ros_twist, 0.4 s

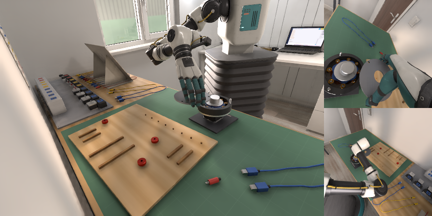R 437 -338 129, 4 1 -100, 98 17 4, 96, tips 14 -22 118, 22 114 119, 4 115 121, -12 112 118, -28 106 101. Base. Camera 975 -434 387, -88 -3 -48, 1 100 -9

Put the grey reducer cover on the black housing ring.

twist: {linear: {x: -0.034, y: 0.114, z: -0.001}, angular: {x: 0.05, y: 0.02, z: -0.25}}
gripper: {position: 0.096}
thumb: {thumb_x: 0.003, thumb_y: -0.001, thumb_z: -0.003}
index: {index_x: -0.002, index_y: 0.003, index_z: -0.001}
middle: {middle_x: 0.000, middle_y: 0.000, middle_z: 0.000}
ring: {ring_x: 0.000, ring_y: 0.000, ring_z: 0.000}
little: {little_x: 0.000, little_y: 0.000, little_z: 0.000}
cmd_vel: {linear: {x: 0.000, y: 0.000}, angular: {z: 0.000}}
